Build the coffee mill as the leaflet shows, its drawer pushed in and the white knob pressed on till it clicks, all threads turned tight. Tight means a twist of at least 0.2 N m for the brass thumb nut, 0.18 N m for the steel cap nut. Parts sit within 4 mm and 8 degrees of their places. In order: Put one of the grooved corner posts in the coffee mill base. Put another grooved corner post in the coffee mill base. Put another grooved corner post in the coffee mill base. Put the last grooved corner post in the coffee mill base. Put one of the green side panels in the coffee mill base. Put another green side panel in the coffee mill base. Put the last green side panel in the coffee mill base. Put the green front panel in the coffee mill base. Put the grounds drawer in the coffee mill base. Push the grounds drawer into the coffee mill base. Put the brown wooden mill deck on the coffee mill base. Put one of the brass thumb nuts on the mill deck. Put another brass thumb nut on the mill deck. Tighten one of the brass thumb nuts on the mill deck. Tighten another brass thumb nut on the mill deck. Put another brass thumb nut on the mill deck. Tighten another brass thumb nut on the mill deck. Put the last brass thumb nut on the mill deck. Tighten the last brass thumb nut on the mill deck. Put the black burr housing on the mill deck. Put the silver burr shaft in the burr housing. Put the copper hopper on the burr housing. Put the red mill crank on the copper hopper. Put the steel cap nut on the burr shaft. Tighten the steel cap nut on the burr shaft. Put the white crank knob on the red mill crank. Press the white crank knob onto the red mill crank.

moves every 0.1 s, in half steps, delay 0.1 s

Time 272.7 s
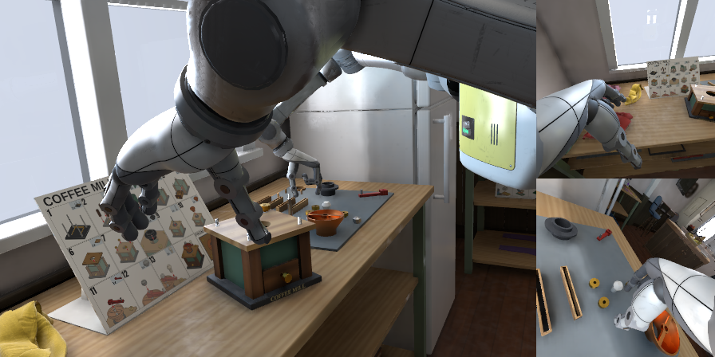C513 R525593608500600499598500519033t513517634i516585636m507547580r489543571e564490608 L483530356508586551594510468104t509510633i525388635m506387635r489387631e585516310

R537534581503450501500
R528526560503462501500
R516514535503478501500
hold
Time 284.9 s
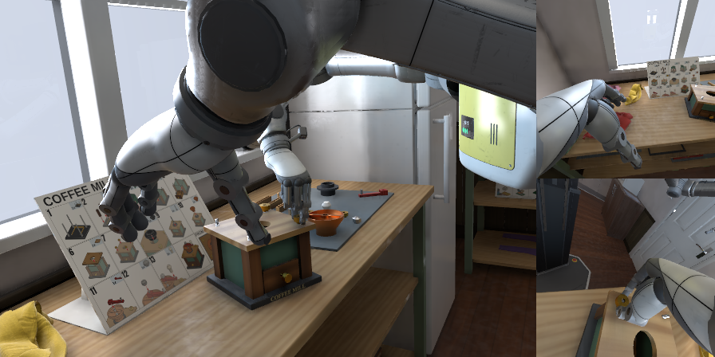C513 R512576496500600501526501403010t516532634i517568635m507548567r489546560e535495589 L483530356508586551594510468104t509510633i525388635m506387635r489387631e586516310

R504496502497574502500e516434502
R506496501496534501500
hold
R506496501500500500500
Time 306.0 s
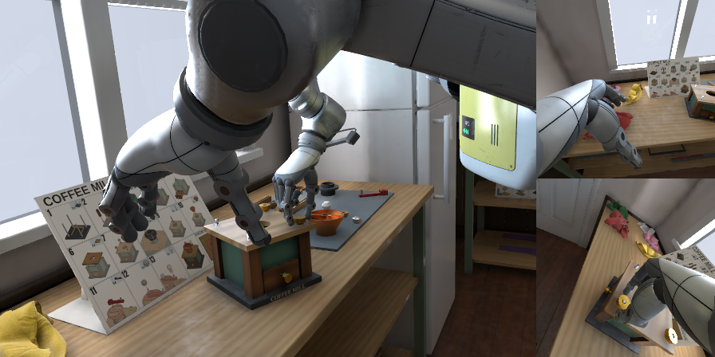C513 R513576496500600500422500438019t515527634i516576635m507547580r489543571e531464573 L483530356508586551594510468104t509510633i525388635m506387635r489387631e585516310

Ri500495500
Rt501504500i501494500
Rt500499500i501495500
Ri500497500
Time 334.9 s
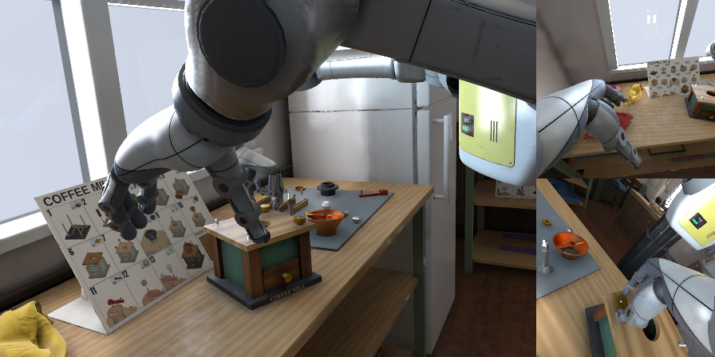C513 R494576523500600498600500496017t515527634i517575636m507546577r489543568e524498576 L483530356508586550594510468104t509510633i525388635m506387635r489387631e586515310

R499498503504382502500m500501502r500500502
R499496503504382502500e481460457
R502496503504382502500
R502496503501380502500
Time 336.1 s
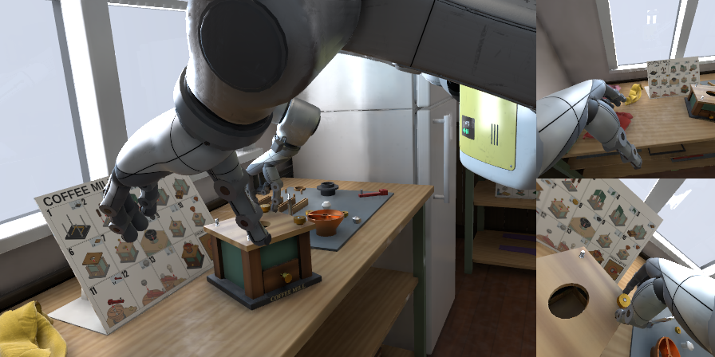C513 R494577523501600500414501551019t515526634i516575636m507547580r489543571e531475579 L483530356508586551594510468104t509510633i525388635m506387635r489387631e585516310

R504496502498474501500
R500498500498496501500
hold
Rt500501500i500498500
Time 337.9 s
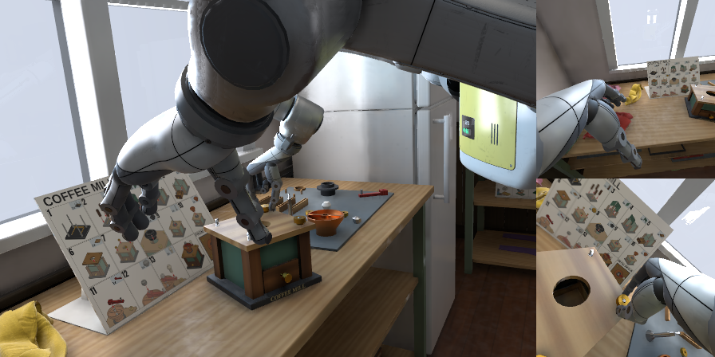C513 R493576523500600499415501552009t516533634i516569635m507548576r489543567e531476579 L483530356508586550594510468104t509510633i525388635m506387635r489387631e586516310

R504498502503610501500t501515496m500500497r500501497
R504498502502612499500t501515496i502486496m500500497r500501497
R504498502500612500500t501516496m500500497r500501497e472540466
R504498502500612500500t501515496m500500497
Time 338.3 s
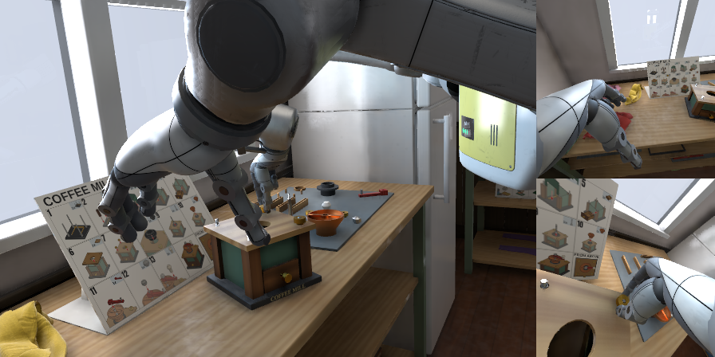C513 R493576523500600500482500598009t516533634i516569635m507548572r489544563e521483568 L483530356508586551594510468104t509510633i525388635m506387635r489387631e585516310

R504498502500610500500t501515495m500500497r500501498
R504498502500610500500t501515495m500501498
R503498501498610501500t501515495r500502499
R503498501498610501500t501515496e509530521
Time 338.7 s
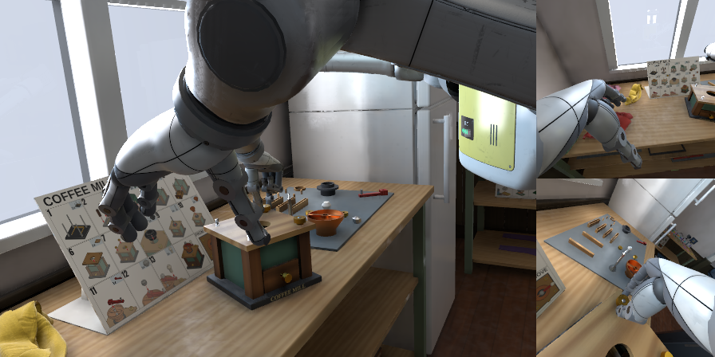C513 R493576523500600500561500579009t516533634i516569636m507548568r489545561e519492566 L483530356508586551594510468104t509510633i525388635m506387635r489387631e586516310

R503498501498610501500t501515496
R503498501498610501500t501515496
R503498501497612499500t501515496
R503498501497612499500t501515496
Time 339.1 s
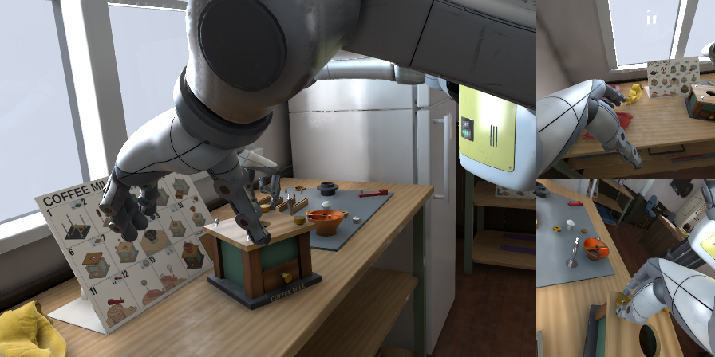C513 R493576523500600501600500509010t516533634i516569636m507549568r489547560e523498573 L483530356508586551594510468104t509510633i525388635m506387635r489387631e586517310

R503498501498612501500t501515496
R503498501498612501500t501515495e562498571
R503498501498610501500t501515495
R503498501498610501500t501516495
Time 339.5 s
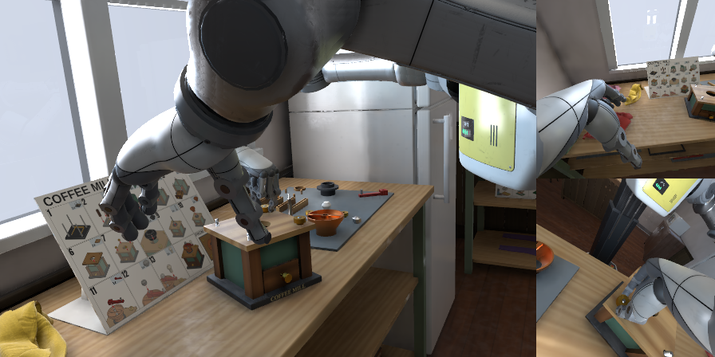C513 R493576523500600501573500432010t516533634i516568636m507549568r489547560e534500588 L483530356508586551594510468104t509510633i525388635m506387635r489387631e586516310

R503498501498612501500t501515496
R501498502498610501500t501516496
R501498502498606501500t501516496
R501500502499598503500t501515496
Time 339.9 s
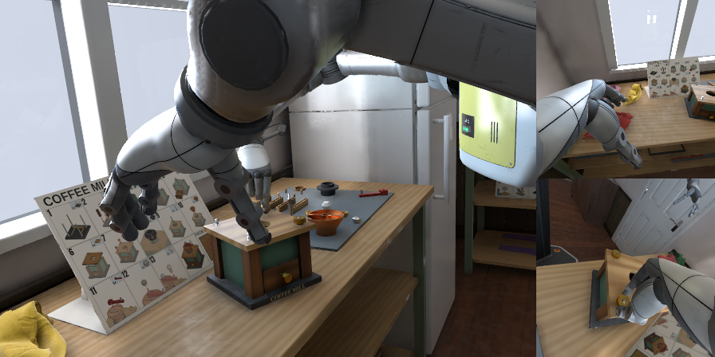C513 R493576523501600501498501400010t516533634i516569636m507549568r489547560e550495601 L483530356508586551594510468104t509510633i525388635m506387635r489387631e586516310

R501498502499568503500t501515496
R501498502499528503500t501515495
R501498502500506500500t501515495
Rt501515495
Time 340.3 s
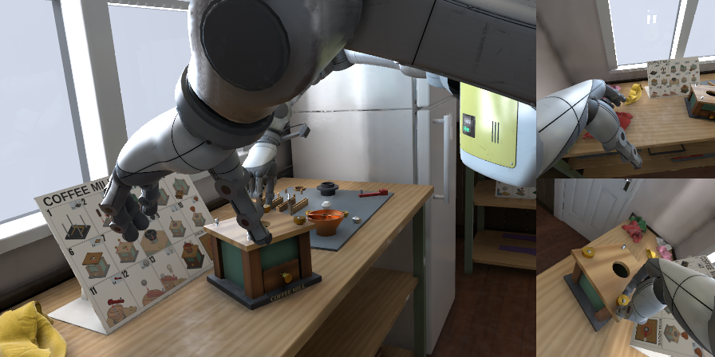C513 R493576523500600500451500413010t516533634i516569636m507549568r489547560e555487603 L483530356508586551594510468104t509510633i525388635m506387635r489387631e585516310

Rt501515496
Rt500513496i502487496
R502498499t500506499i501494499
R502500499t500499500i500501500
R502500499500498500500
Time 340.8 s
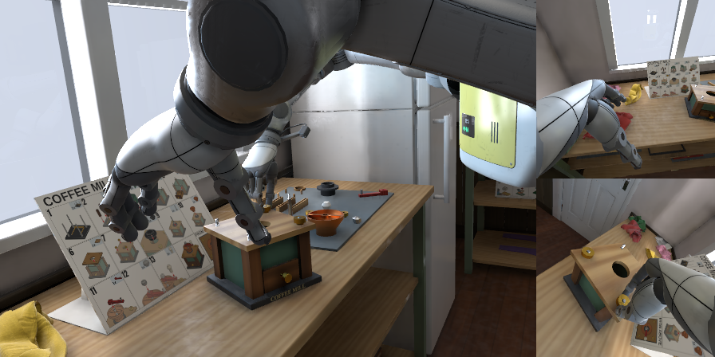C513 R493576523500600500450500413010t516532634i516569636m507549568r489547560e555487603 L483530356508586551594510468104t509510633i525388635m506387635r489387631e585516310

R503500501500496500500
R501500502500468500500t500500499i500501500
R501500502500430500500t500499500i500502500
R503500501500406500500t499495500i500505500m500499502r500499502
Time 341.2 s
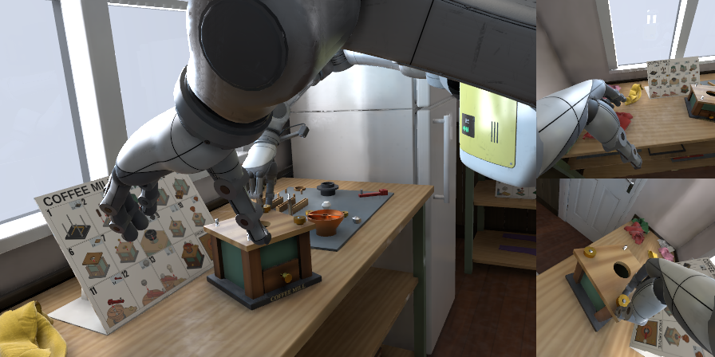C513 R493576523500600500459500409013t515531634i516571636m507549568r489547560e554489603 L483530356508586551594510468104t509510633i525388635m506387635r489387631e585516310

R502498499498396501500t499495500m500501504r500498505e441538462
R502498499498416501500m500498508r500499506
R502496499500458500500t500499500m500498508r500499506
Rm500499506r500499505
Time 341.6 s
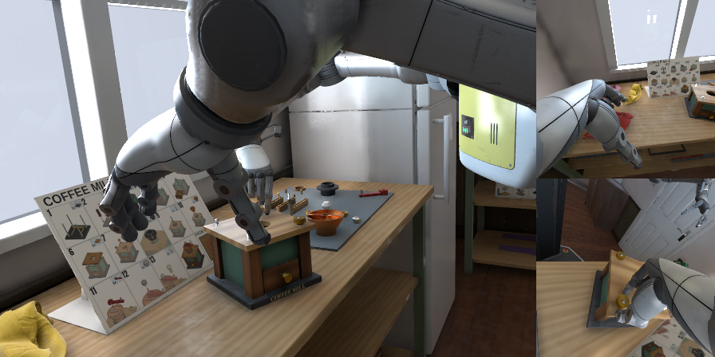C513 R493577523499600499525499403020t514526634i516575636m507548572r489545565e545498598 L483530356508586550594509468104t509510633i525388635m506387635r489387631e585516310

Rt500501500m500500503r500498504
Rm500500502r500499503
Rm499500502
R500500500
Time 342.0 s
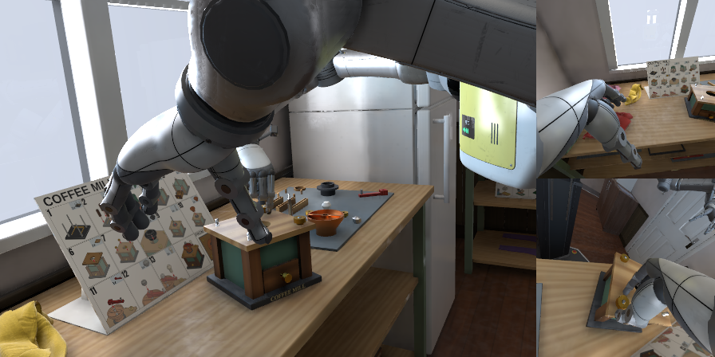C513 R494576523500600500530500405019t515526634i516576636m507547579r489543570e544498597 L483530356508586551594510468104t509510633i525388635m506387635r489387631e586516310

R500502500
hold
hold
hold
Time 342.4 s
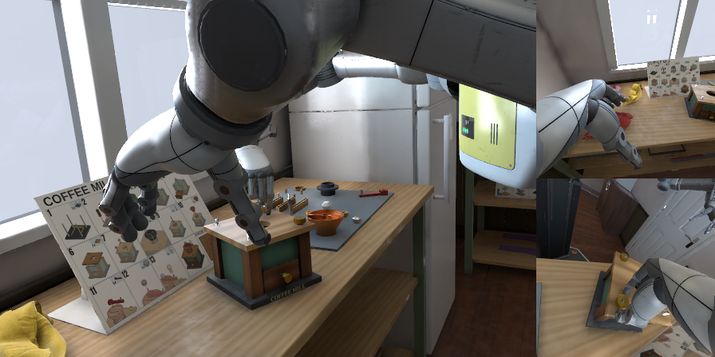C513 R493577523500600500530500405019t515526634i516576636m506547580r489544571e544498597 L483530356508586551594510468104t509510633i525388635m506387635r489387631e585516310

Rt501503500i500495500
R501500502t501505500i500494500
Ri500493499
Rt501504500i500493499
Rt500499500i500494500
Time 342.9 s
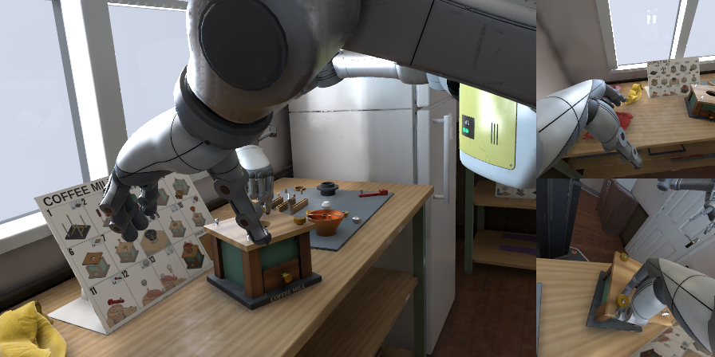C513 R493577523500600500530500405012t515530634i517570635m506547580r489544571e544498597 L483530356508586551594510468104t509510633i525388635m506387635r489387631e585516310

Rt500501500i500499500
Rt501506498i501495498m500500499r500500499
Rt501512497i501490497m500500497r500500497
Rt501515496i502487496
Rt501514496m500500497r500500497
R501498502500524500500t501514496i502487496m500500497r500500497
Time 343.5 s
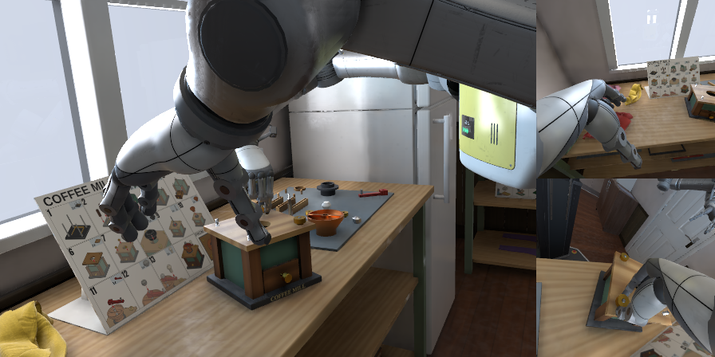C513 R493577523500600500530500405010t515531634i517568635m506547578r489544569e544498597 L483530356508586551594510468104t509510633i525388635m506387635r489387631e585516310

R501498502500570500500t501514497m500500497r500500497
R502498503500598500500t501514497m500500497r500500497
R502498503500600500500t501514496m500500497r500501497
R501500502501592502500t501514496m500500497r500501497
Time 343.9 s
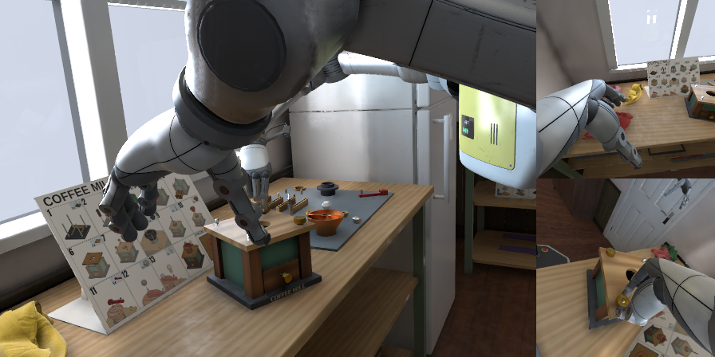C513 R493577523500600500488500401009t515532634i517568635m507547574r489544565e551494602 L483530356508586551594510468104t509510633i525388635m506387635r489387631e585516310

R501500502499576503500t501514496m500500497r500501497
R503500498498558501500t501514496m500500497r500501498e478420467
R502500496497540499500t501514496m500501497e456396438
R502498499499528498500t501515496r499502499
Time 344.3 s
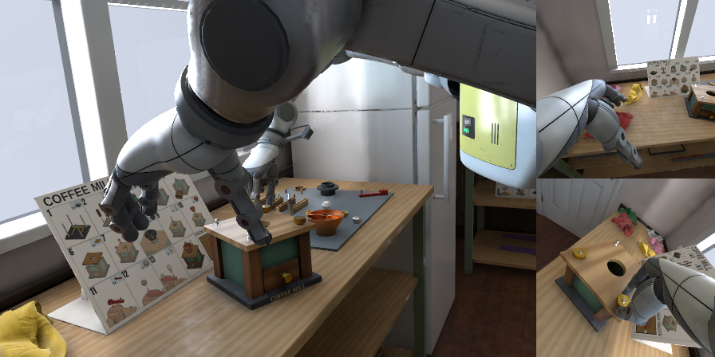C513 R493577523500600500436500423010t515531634i517567635m507547570r489545561e552480600 L483530356508586551594510468104t509510633i525388635m506387635r489387631e585516310

R501498504502524499500t501516496
R499496506t501515496
Rt501516496
Rt501516496
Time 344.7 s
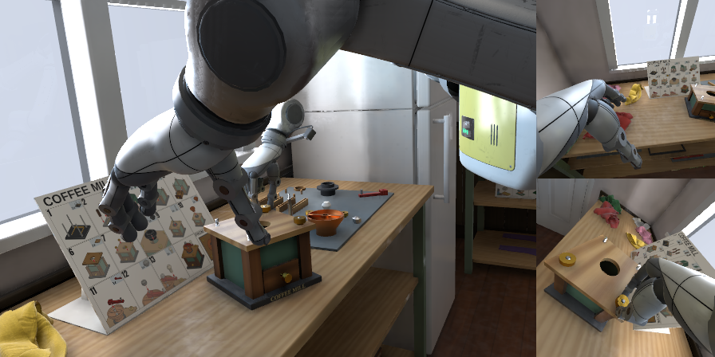C513 R493577523501600499425500434010t515531634i517567635m507548568r488547560e544462586 L483530356508586551594510468104t509510633i525388635m506387635r489387631e585516310

R501498504t501516496
Rt501510498i501492498
Rt500502499i500497499
R503498501500496500500t500499500i500499500
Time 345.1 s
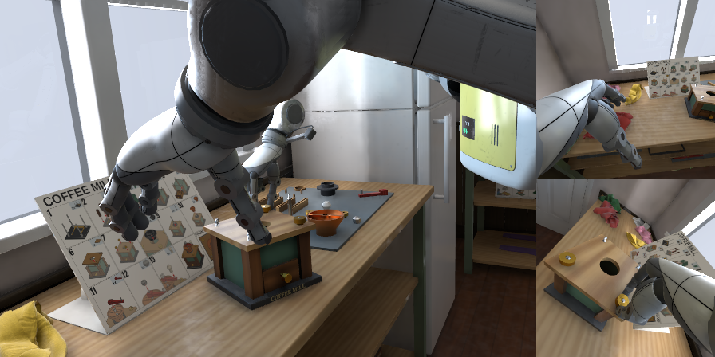C513 R493577523501600499425500434010t515532634i517568635m507548568r488547560e544461586 L483530356508586551594510468104t509510633i525388635m506387635r489387631e585516310

R503500498501488502500t500499500i500500499
R504500499501478502500t500499500i500501500
R503500501500470500500
R502500503500462500500t500497499i500504500
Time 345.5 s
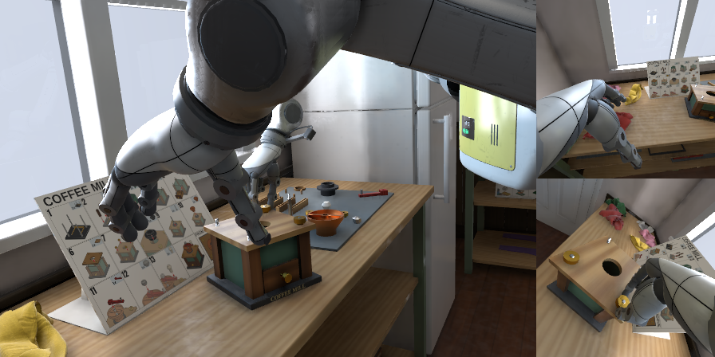C513 R493577523500600500431500428013t515529634i517568635m507548568r488547560e548469593 L483530356508586551594510468104t509510633i525388635m506387635r489387631e585516310

R504500502500442500500t499496499i499506500m500500502r500498504
R503500501497422499500t499497500i499507500m500499508r501497507
R502500499497408499500t500499500i499506500m500498508r501497507
R502500499497400499500t500501500m500499506r500499506
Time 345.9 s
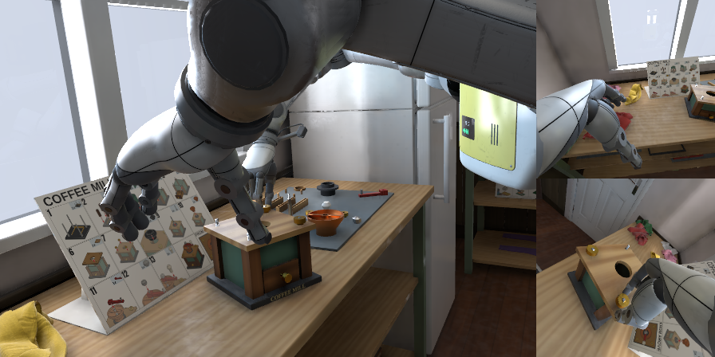C513 R493577524500600501466501406019t514525634i516574635m507548571r489545564e553488602 L483530356508586551594510468104t509510633i525388635m506387635r489387631e585516310

R502498496497396499500t500501500i500501500m500501504r500500504
R502498496499396498500i500498500m500500502r500500503e428524447
R503498498500396500500m500500502
R502498499502410499500m500500502
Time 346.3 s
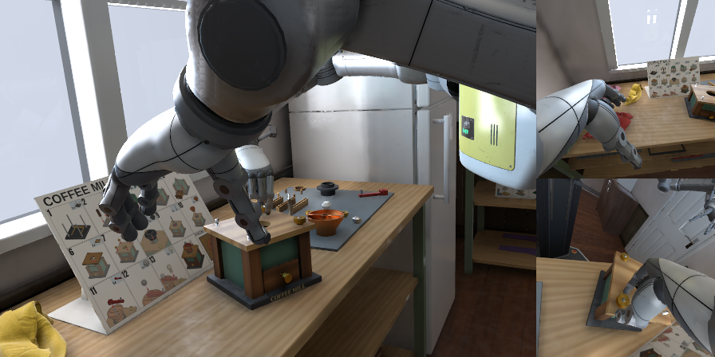C513 R493577523499600499539500408020t515526634i516578635m507547578r489544571e542497595 L483530356508586550594510468104t509510633i525388635m506387635r489387631e585516310

R502498499502448499500
R502498499502482499500
hold
hold
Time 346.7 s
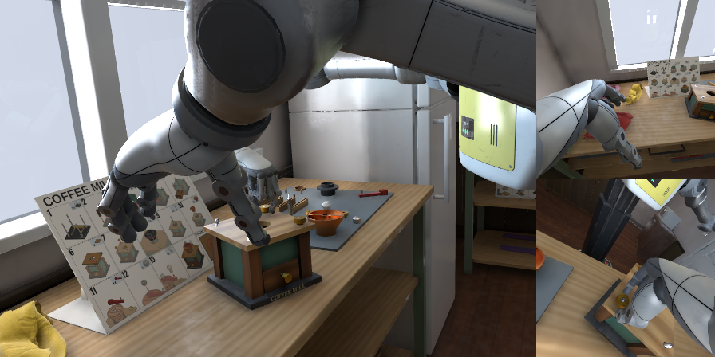C513 R493577523500600499574500432019t515526634i516576635m507547580r489543571e534498588 L483530356508586551594510468104t509510633i525388635m506387635r489387631e585516310

hold
Ri500501500
Rt501503500i500497500
R503498501t501504500i500496500
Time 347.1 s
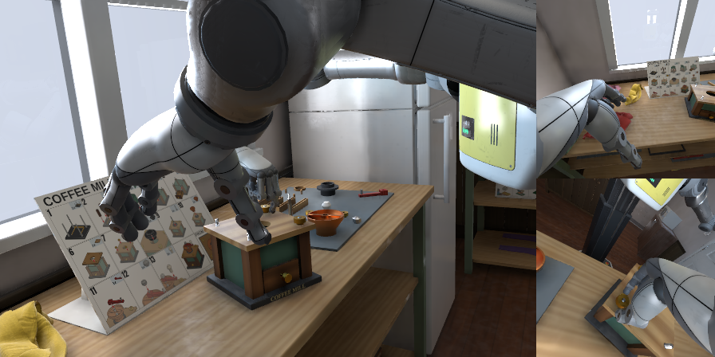C513 R493577523500600500574500432019t515526634i516576635m507547580r489543571e534498587 L483530356508586551594510468104t509510633i525388635m506387635r489387631e586516310

hold
Rt501503500i500496500
Rt501503500i500496500
Ri500496500
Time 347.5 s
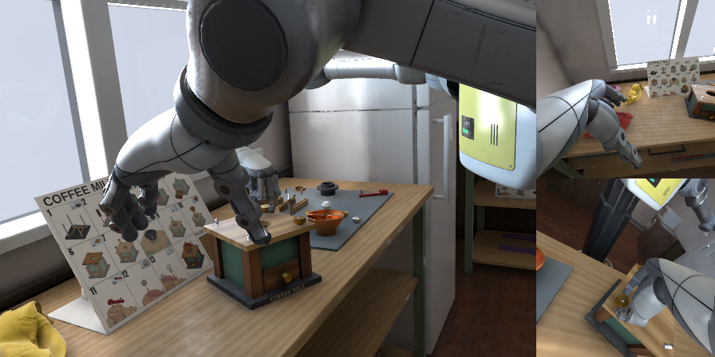C513 R493577523500600500574500432013t515530634i516573635m507547580r489543571e534498587 L483530356508586551594510468104t509510633i525388635m506387635r489387631e586516310

Rt500503500i500496500
Ri500497499
Rt502520494i503480493m500500498r500500498
Rt504536484i506465483m500500496r500500497
Rt505543477i508459477r500500497
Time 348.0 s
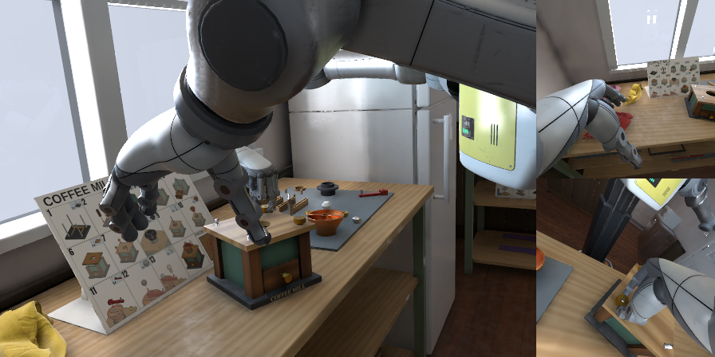C513 R493577523500600500574500432008t516533634i517568635m507547579r489544570e534498587 L483530356508586551594510468104t509510633i525388635m506387635r489387631e585516310

Rt505542478m500500497r500500497
R506498501500514500500t505542478i507458477m500500497r500500497
R507496500500534500500t505541479i508458477m500500497r500500497
R507496500500548500500t506542478m500500497r500501497
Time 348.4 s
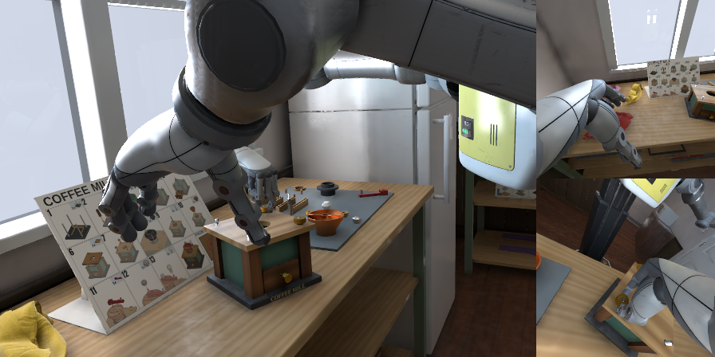C513 R493577523500600500568500427007t516534634i518568635m507547574r489544566e534498588 L483530356508586551594510468104t509510633i525388635m506387635r489387631e586516310

R506498501500552500500t506542478m500500497r500501497
R506496501500552500500t505543478m500500497r500501497
R506496498498552501500t505542478m500500497r500501497
R506498498498552501500t505542478m500501498
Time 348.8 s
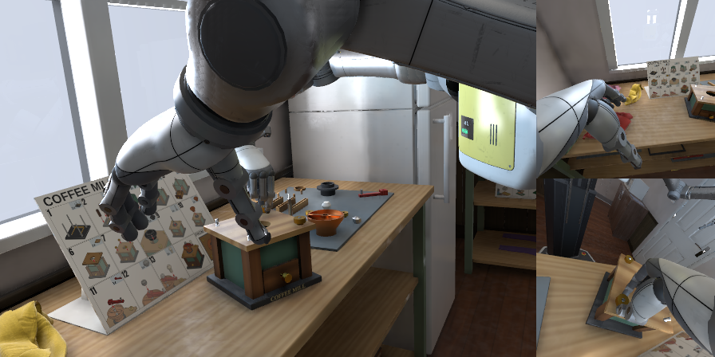C513 R493577523500600500537500407007t516534634i517568635m507547570r489545562e541497594 L483530356508586551594510468104t509510633i525388635m506387635r489387631e586516310

R506498498500552500500t505543478m500501498r500501499e528486520
R506496498500552500500t505543478m500501499r500501499
R506496498498550501500t505543478m500501499
R506496498497538499500t506543478
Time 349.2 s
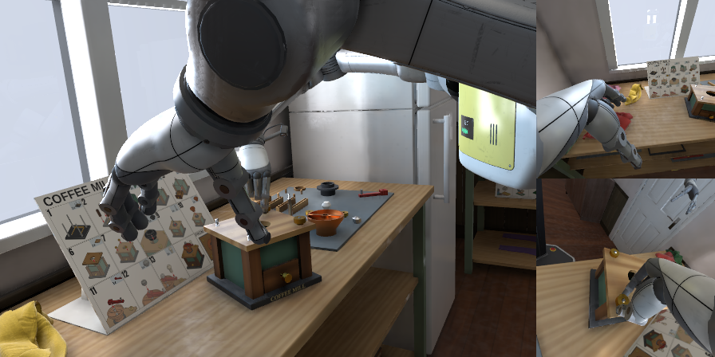C513 R493577523500600501500501400008t516533634i517568635m507548568r489546560e548493599 L483530356508586551594510468104t509510633i525388635m506387635r489387631e586516310

Rt506543478
Rt506543478i508459478
Rt506543478
Rt506543477
R503498498500508500500t506543477
